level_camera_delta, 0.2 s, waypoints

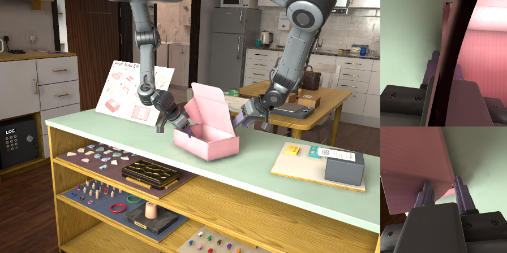R 204 374 1242, -46 69 56, 86 18 48, 37. L 17 481 1398, 52 78 34, 49 5 -87, 16. Base. Camera 509, 1 30 95, 100 -4 0

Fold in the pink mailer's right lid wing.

R485503506501500501504 L506503493502501499488 B500500500
